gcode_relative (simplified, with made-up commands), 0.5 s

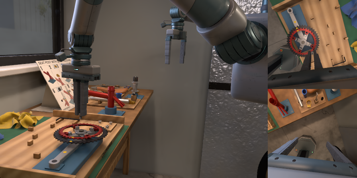R 510 -113 1087, 0 0 -100, 0 -100 0, 128. L 486 505 925, 1 0 -100, 95 31 1, 11. Camera -173 958 1158, 66 -73 -18, -73 -68 4

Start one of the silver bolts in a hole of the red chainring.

T1 G91 G1 X0.1 Y0.1 Z0.0
T2 G91 G1 X-32.5 Y66.5 Z-11.2 A-0.1 B-0.3 C43.2 S0.0
